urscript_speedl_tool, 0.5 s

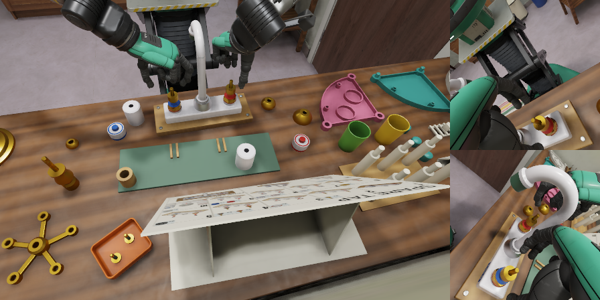R -119 427 463, -1 100 0, 97 1 24, 59, tips 15 10 124, 24 84 125, 6 84 125, -10 40 65, -22 40 58. L 47 418 488, 0 100 -1, 31 0 -95, 60, tips 15 -10 124, 24 -84 125, 6 -84 125, -10 -40 66, -21 -39 60. Base. Camera 1335, 4 84 54, 100 -5 0

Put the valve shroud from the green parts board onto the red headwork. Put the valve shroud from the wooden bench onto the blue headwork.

speedl(in_tool([0.022, -0.127, 0.045, 0.00, 0.00, 0.38]), a=5) # right
rq_move(96) # right
set_thumb([0.000, 0.000, 0.000]) # right
set_index([0.000, 0.000, 0.000]) # right
set_middle([0.000, 0.000, 0.000]) # right
set_ring([0.000, 0.000, 0.000]) # right
set_little([0.001, -0.001, 0.002]) # right
speedl(in_tool([-0.024, 0.188, 0.069, 0.00, 0.00, -1.00]), a=5) # left
rq_move(95) # left
set_thumb([0.000, 0.000, 0.000]) # left
set_index([0.000, 0.000, 0.000]) # left
set_middle([0.000, 0.000, 0.000]) # left
set_ring([0.000, 0.000, 0.000]) # left
set_little([0.000, 0.000, 0.000]) # left
set_base([0.000, 0.000, 0.000])
